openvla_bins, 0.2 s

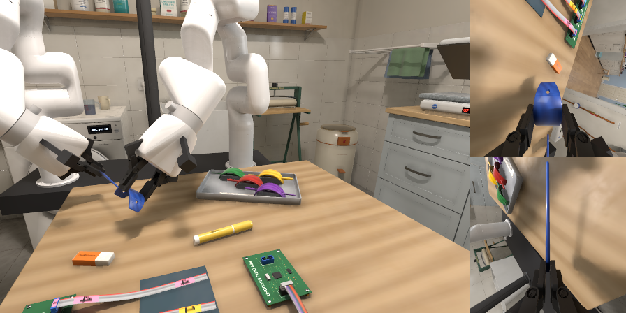R -344 27 628, 53 53 66, -52 82 -23, 6. L -193 56 521, -52 82 -23, -52 -52 -68, 39. Camera 309, 0 -95 -32

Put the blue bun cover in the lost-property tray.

134 131 121 128 126 127 0 128 128 128 128 128 128 83
